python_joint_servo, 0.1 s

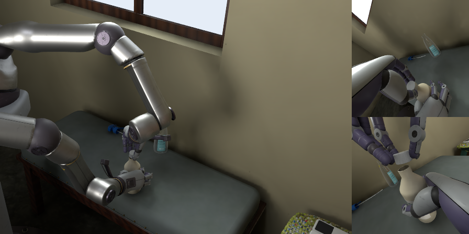R joints -24 114 62 -55 -42 68, 439 302 55, -42 73 -55, 87 50 0, 51, tips 22 36 137, 26 90 141, 6 116 138, -18 116 134. L joints 3 74 71 125 -80 -27, 465 274 183, -14 6 -99, 49 -86 -12, 21, tips 16 -32 137, 24 -69 138, 6 -70 138, -13 -65 134. Camera 832 -688 989, -19 82 -53, 96 27 7
right.servo_j([-0.410, 1.984, 1.082, -0.957, -0.734, 1.185])
right.gripper.move(0.051)
right.move_thumb(0.022, 0.036, 0.137)
right.move_index(0.026, 0.090, 0.141)
right.move_middle(0.006, 0.116, 0.138)
right.move_ring(-0.018, 0.116, 0.134)
left.servo_j([0.061, 1.283, 1.237, 2.190, -1.392, -0.474])
left.gripper.move(0.021)
left.move_thumb(0.016, -0.032, 0.137)
left.move_index(0.024, -0.069, 0.138)
left.move_middle(0.006, -0.070, 0.138)
left.move_ring(-0.013, -0.065, 0.134)

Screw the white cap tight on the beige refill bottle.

right.servo_j([-0.409, 1.987, 1.078, -0.960, -0.737, 1.184])
right.gripper.move(0.036)
right.move_thumb(0.024, 0.066, 0.127)
right.move_index(0.025, 0.076, 0.141)
left.servo_j([0.062, 1.287, 1.236, 2.189, -1.388, -0.471])
left.gripper.move(0.007)
left.move_thumb(0.018, -0.049, 0.132)
left.move_index(0.023, -0.057, 0.134)
left.move_middle(0.005, -0.065, 0.136)
